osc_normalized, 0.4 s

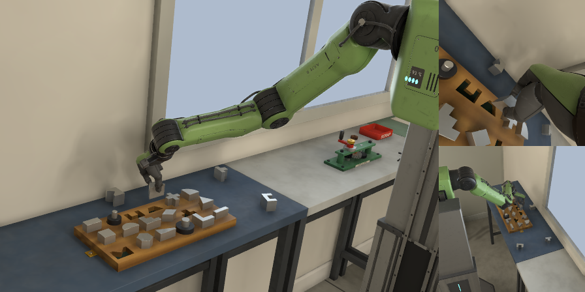R 353 -576 102, -34 0 -94, 6 -100 -3, 9, tips 17 30 124, 16 64 125, 7 45 63, -10 43 56. Camera 1144 560 786, -62 -69 -37, -77 63 12

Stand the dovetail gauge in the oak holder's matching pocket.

[-0.007, -0.005, -0.081, 0.018, 0.003, 0.030, 1.00, 0.000, 0.000, 0.000, 0.000, 0.000, 0.000, 0.000, 0.000, 0.000, 0.000, 0.000, 0.000]
